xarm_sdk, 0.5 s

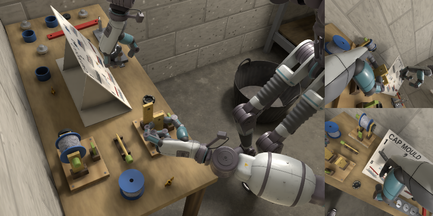R 700 -219 197, -43 0 -90, 90 -1 -43, 15, tips 24 33 134, 26 83 135, 9 54 93. L 700 34 133, 1 -100 0, -100 -1 1, 17, tips 24 -33 133, 26 -84 134, 9 -56 78. Base. Camera 996 577 933, -32 -56 -76, -89 46 3
right.set_servo_cartesian([699.7, -219.2, 197.1, -154.7, 0.1, 89.6])
right.set_gripper_position(110)
right.move_thumb(24.4, 32.8, 133.5)
right.move_index(25.7, 83.2, 135.1)
right.move_middle(8.8, 54.0, 93.0)
left.set_servo_cartesian([700.0, 34.0, 133.1, 75.7, -89.4, 14.9])
left.set_gripper_position(119)
left.move_thumb(24.2, -32.9, 132.9)
left.move_index(25.5, -84.1, 134.5)
left.move_middle(9.0, -55.8, 78.3)
base.move(0.0, 0.0, 0.0)

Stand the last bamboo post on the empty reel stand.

right.set_servo_cartesian([699.7, -219.2, 197.0, -154.7, 0.1, 89.6])
right.set_gripper_position(107)
right.move_thumb(24.0, 32.4, 133.5)
right.move_middle(8.8, 54.0, 93.2)
left.set_servo_cartesian([698.9, 34.2, 121.7, 80.9, -89.4, 9.8])
left.set_gripper_position(12)
left.move_thumb(24.2, -38.8, 131.3)
left.move_index(26.5, -77.6, 132.2)
left.move_middle(9.0, -55.4, 79.0)
base.move(0.1, -0.1, 0.0)
